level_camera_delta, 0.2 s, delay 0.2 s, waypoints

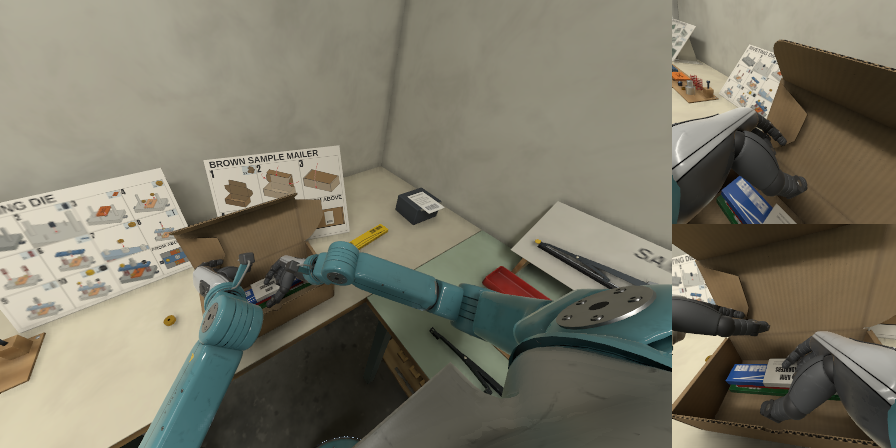R -165 491 301, -65 66 -37, -35 17 92, 38, tips 15 10 125, 15 83 126, 6 43 74. L -245 424 332, 7 53 84, 100 0 -8, 37, tips 15 -10 124, 15 -81 125, 6 -43 74. Base. Head -31 42. Camera 569, 0 67 74, 100 0 0

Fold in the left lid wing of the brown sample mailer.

R501501500499500497503t500499500i496507498m500500500 L481503423500527500502t500500500i500496501m500499499 B501500500
